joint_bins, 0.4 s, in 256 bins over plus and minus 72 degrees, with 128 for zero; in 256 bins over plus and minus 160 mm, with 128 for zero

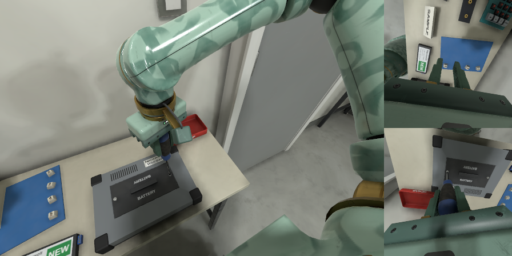R joints 133 25 -113 121 132 -81 88, 400 -76 198, 6 2 -100, -37 93 0, 29. L joints 108 72 -93 114 131 -112 -12, 443 359 169, 1 -1 -100, 100 0 1, 24. Torso joints 269. Base. Camera 166 -36 504, 61 -31 -73, -45 -89 0

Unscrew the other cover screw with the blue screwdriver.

110 135 146 127 129 110 48 1 128 128 128 128 128 128 128 57 128 128 128 128
